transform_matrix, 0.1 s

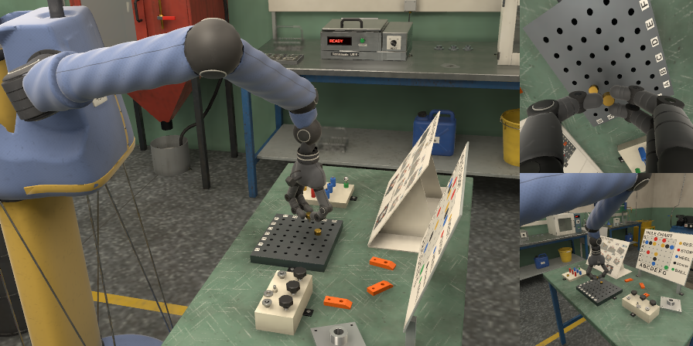R 744 -94 71, 0 1 -100, -75 66 1, 9, tips 0 -17 158, 15 14 160, -15 14 160. Base. Camera 871 -1678 945, -15 90 -42, 99 14 -6
matrix: -0.656 -0.755 -0.001 0.744 -0.755 0.656 0.007 -0.094 -0.005 0.006 -1.000 0.071; gripper: 0.009; thumb: 0.000 -0.017 0.158; index: 0.015 0.014 0.160; middle: -0.015 0.014 0.160
base: 0.000 0.000 0.000

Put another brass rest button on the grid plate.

matrix: -0.657 -0.754 -0.002 0.752 -0.754 0.657 0.004 -0.141 -0.002 0.004 -1.000 0.068; gripper: 0.000; thumb: 0.000 -0.014 0.157; index: 0.015 0.012 0.159; middle: -0.015 0.012 0.159
